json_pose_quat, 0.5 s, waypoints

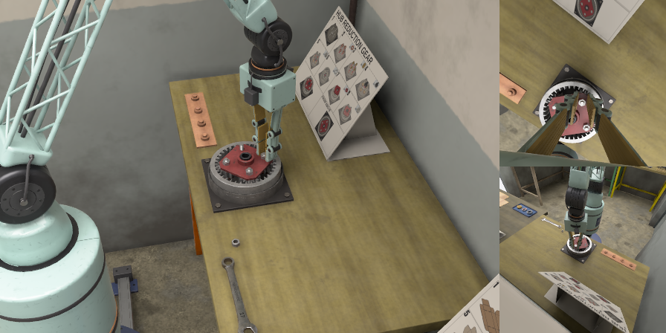R 208 -583 896, 0 0 -100, -88 -47 0, 23. Camera -1043 -289 1938, 74 -15 -65, -21 -98 -1
{"arm": {"position": [0.208, -0.583, 0.896], "rotation": [0.001, -0.857, 0.516, 0.002], "gripper": 0.023}}

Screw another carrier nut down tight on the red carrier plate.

{"arm": {"position": [0.211, -0.578, 0.896], "rotation": [0.000, -0.992, 0.130, 0.002]}}
